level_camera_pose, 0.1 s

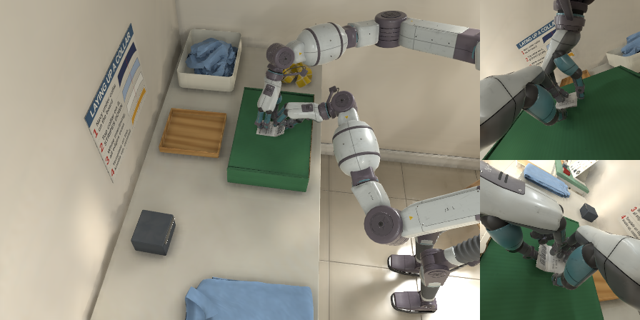R 117 1180 1079, 5 100 2, -50 4 -86, 40, tips 21 28 153, 30 90 155, 6 88 154. L 161 1172 1047, -47 88 10, 88 46 10, 8, tips 23 -39 153, 23 -80 155, 9 -55 93. Base. Camera 1290, 0 80 60, 100 0 0
R529795520505600502450504414040t500500500i500500500m500500500 L540793512453588510588546510008t500500500i500500500m500500500 B500500500

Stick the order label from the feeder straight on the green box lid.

R529795520505600502450504414045t500499500i500509501 L540793512451587511587548510015t499506499i499498500
